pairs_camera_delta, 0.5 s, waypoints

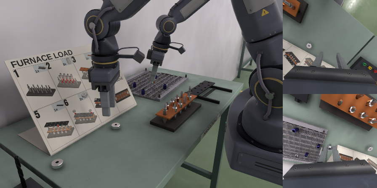R 49 -71 939, -21 89 41, -14 39 -91, 16. L -91 37 611, 1 92 39, -13 39 -91, 44. Base. Camera 418, -1 -92 -39

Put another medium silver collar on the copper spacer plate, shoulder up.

R: position x=+108 y=+32 z=-95 rotation rx=-0.1 ry=+22.4 rz=+9.5 grip=-16 | L: position x=+0 y=+0 z=+0 | base forward=+0 left=+0 turn_left=+0.0
